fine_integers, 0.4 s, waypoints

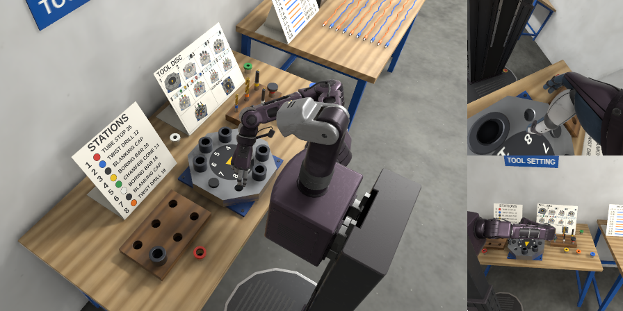R 319 -184 928, 0 0 -100, -32 95 0, 73, tips 13 -4 104, 20 82 105, 5 82 105, -8 34 52, -19 34 48. Base. Camera -47 472 1997, 33 -52 -79, -84 -54 1
31908,-18424,92764,-5043,30987,-49,7306,1271,-377,10403,2038,8184,10478,494,8195,10501,-818,3429,5186,-1866,3387,4787,0,0,0

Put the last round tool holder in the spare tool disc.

35485,-4112,92777,-3638,31187,-36,7276,1283,-341,10413,2033,8190,10474,491,8200,10496,-814,3406,5499,-1782,3335,5006,-3,-13,-1
